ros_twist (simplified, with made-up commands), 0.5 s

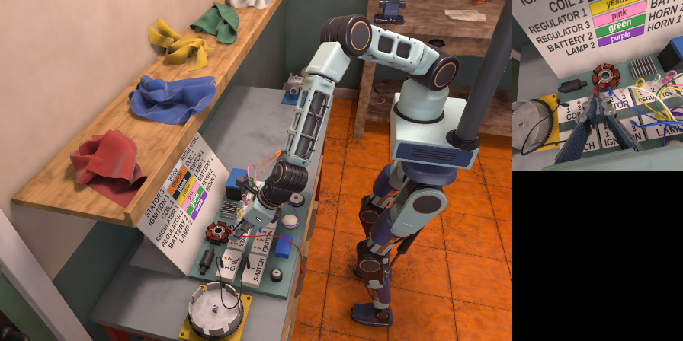R 500 461 885, 52 2 -85, 1 -100 -2, 8. Base. Camera 244 1104 1721, 21 -72 -66, -97 -25 -3

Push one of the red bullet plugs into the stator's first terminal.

twist: {linear: {x: 0.001, y: 0.000, z: -0.022}, angular: {x: 0.00, y: 0.00, z: 0.00}}
gripper: {position: 0.000}
cmd_vel: {linear: {x: 0.000, y: 0.000}, angular: {z: 0.000}}
